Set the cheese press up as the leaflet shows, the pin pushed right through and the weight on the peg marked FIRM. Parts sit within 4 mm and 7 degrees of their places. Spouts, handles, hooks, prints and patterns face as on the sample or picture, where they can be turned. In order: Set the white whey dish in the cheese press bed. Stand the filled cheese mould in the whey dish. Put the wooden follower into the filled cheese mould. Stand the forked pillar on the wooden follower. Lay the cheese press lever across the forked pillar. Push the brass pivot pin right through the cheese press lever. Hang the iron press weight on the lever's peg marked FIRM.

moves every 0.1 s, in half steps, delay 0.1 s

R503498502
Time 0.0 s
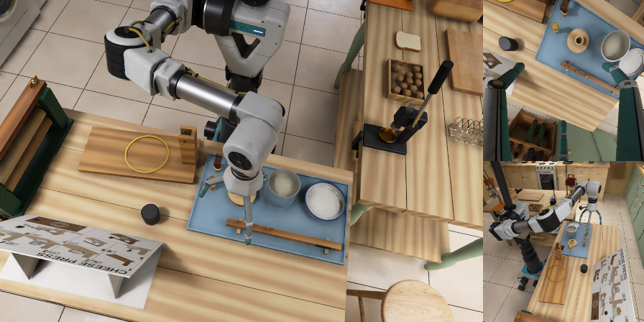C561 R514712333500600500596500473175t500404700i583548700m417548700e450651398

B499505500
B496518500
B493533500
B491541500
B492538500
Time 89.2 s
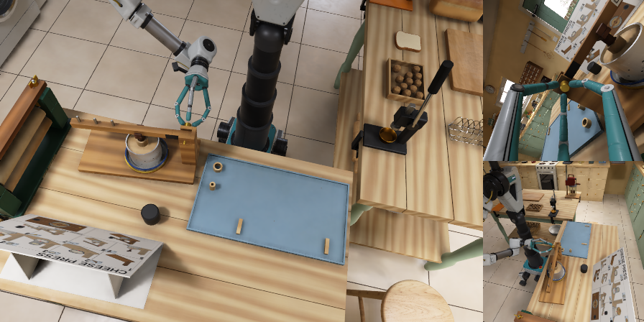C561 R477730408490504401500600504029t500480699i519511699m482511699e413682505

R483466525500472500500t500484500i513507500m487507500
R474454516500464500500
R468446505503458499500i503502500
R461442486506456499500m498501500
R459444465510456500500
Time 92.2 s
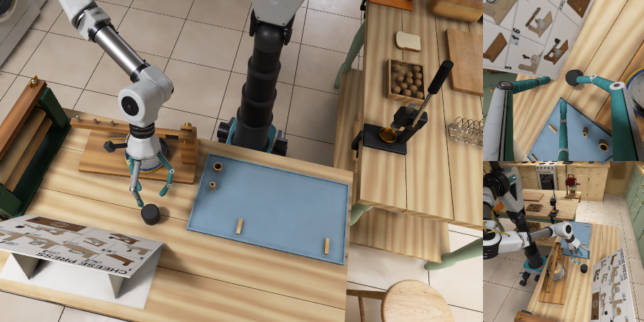C561 R452737348497591459528540587064t500462699i533519699m467519699e405644452

R497540476539530493500
R498540479537530492500
R498538482536528490500
R499538484533526491500
R500534490529522493500
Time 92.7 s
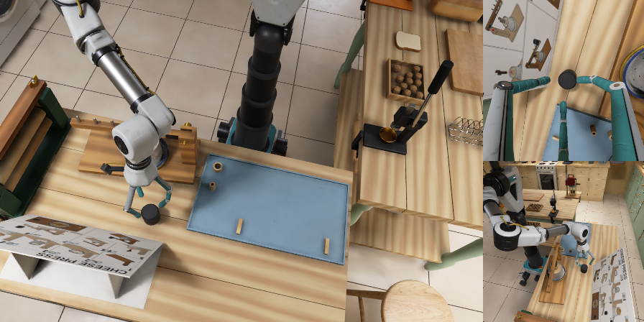C561 R450747344497599488549512586064t500462699i533519699m467519699e417645432

R500530493523520494500
R501530496515514496500
R501530498509508497500
R502526501504504498500
hold
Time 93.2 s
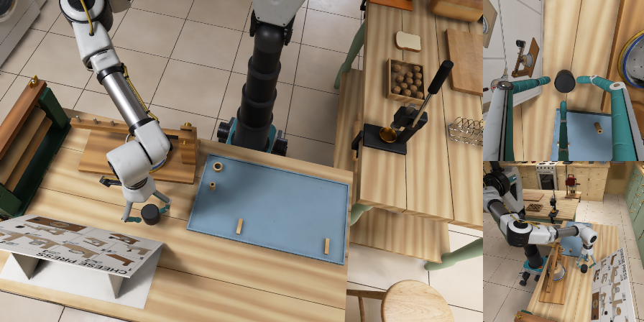C561 R450754343500600500557500582064t500462699i533519699m467519699e423648426

hold
R502498501
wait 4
R502496504
hold
hold
hold
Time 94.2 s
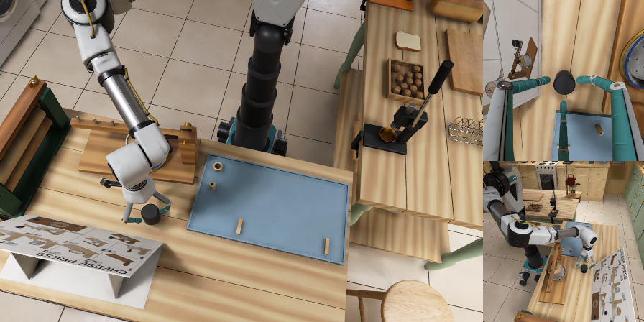C561 R450755344500600500558500582064t500462699i533519699m467519699e424649426

R503508502
R503518502
R502530504
R502534504e512514489
R502534504501500503500e513514492
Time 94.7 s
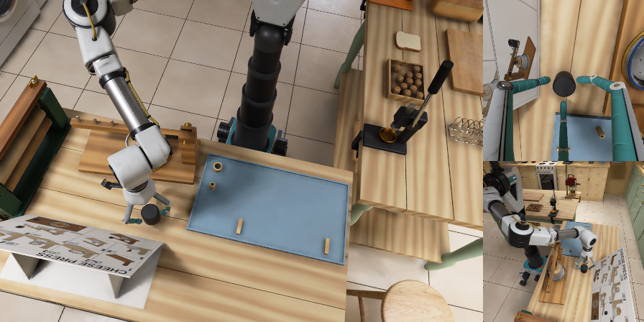C561 R450759344500600500558500582064t500462699i533519699m467519699e425651426

R505530503
R503520502
hold
hold
hold
